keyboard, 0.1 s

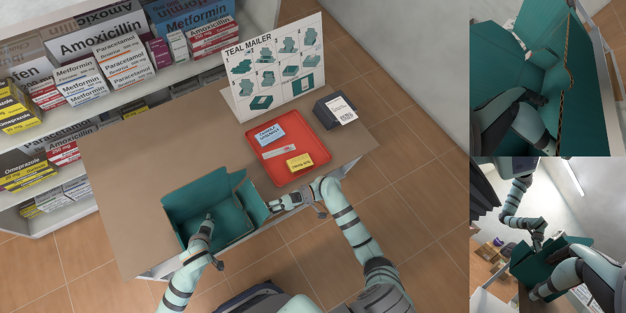R 119 941 239, -70 69 -19, -66 -73 -18, 58, tips 13 8 107, 17 75 108, 3 81 106. L -97 987 179, -16 99 7, -25 2 -97, 81, tips 14 10 102, 18 -85 105, 3 -90 105. Base. Camera 1719, 0 91 42, 100 0 0

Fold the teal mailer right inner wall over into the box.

R> a6 r5 i1 q3 l2 x37 thumb 0 3 -1 index 0 -3 -1 middle 0 -1 0 L> x10
